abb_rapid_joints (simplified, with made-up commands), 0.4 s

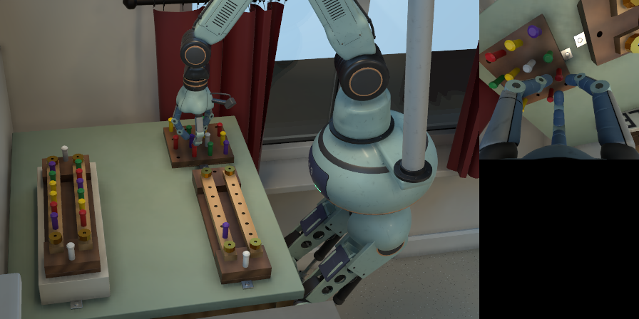R joints 10 16 124 3 32 -47, 365 -65 83, 0 0 -100, 83 56 0, 25, tips 0 -21 146, 18 10 147, -18 10 146. Torso joints 242. Base. Camera 659 1476 1155, -21 -78 -59, -97 22 5
MoveAbsJ [9.7,15.5,123.8,3.4,31.7,-46.9], v10, fine, tool0;
g_MoveTo 24.7;
Set_thumb [0.0,-20.9,146.5];
Set_index [17.5,9.8,146.6];
Set_middle [-17.6,9.8,146.2];
Set_torso [242.3];
Set_base [0.0,0.0,0.0];

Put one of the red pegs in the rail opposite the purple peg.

MoveAbsJ [9.6,16.6,123.9,3.4,30.4,-46.7], v20, fine, tool0;
g_MoveTo 24.8;
Set_thumb [0.0,-20.7,146.4];
Set_index [17.4,9.8,146.7];
Set_middle [-17.8,10.7,146.1];
Set_base [-0.2,0.0,0.0];
